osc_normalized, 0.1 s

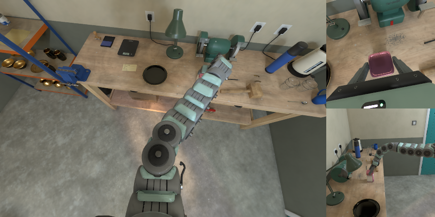R 873 -220 1001, 49 1 -87, 1 -100 0, 81. Camera 275 9 1684, 36 6 -93, 16 -99 0

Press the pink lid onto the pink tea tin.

[-0.001, 0.000, -0.006, 0.000, 0.000, 0.000, -0.24]
